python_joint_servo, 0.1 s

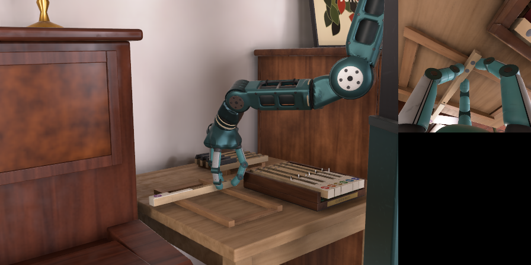R joints -60 8 80 -22 -53 -144, 310 332 34, 0 0 -100, -84 -54 0, 27, tips 0 -9 153, 24 14 153, -24 14 153. Torso joints 811. Base. Camera -845 481 371, 98 -7 -17, -8 -100 -2
arm.servo_j([-1.048, 0.133, 1.393, -0.385, -0.922, -2.520])
arm.gripper.move(0.027)
arm.move_thumb(0.000, -0.009, 0.153)
arm.move_index(0.024, 0.014, 0.153)
arm.move_middle(-0.024, 0.014, 0.153)
torso.move(0.811)
base.move(0.000, 0.000, 0.000)

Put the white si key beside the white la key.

arm.servo_j([-1.047, 0.125, 1.452, -0.371, -0.968, -2.543])
arm.gripper.move(0.013)
arm.move_thumb(0.000, 0.004, 0.145)
arm.move_index(0.019, 0.011, 0.151)
arm.move_middle(-0.017, 0.010, 0.150)
